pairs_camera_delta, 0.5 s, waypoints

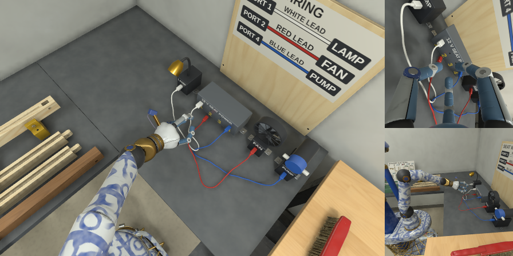R -15 -19 823, 62 -41 67, 78 24 -58, 30, tips 0 -23 147, 20 11 147, -20 11 146. Base. Camera 826, 4 -44 -90

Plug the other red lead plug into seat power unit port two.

position x=+40 y=+6 z=+48 rotation rx=-8.7 ry=-12.1 rz=-9.3 grip=+1 index index_x=+0 index_y=-1 index_z=+0 middle middle_x=+0 middle_y=+0 middle_z=+0 | base forward=+0 left=+0 turn_left=+0.0
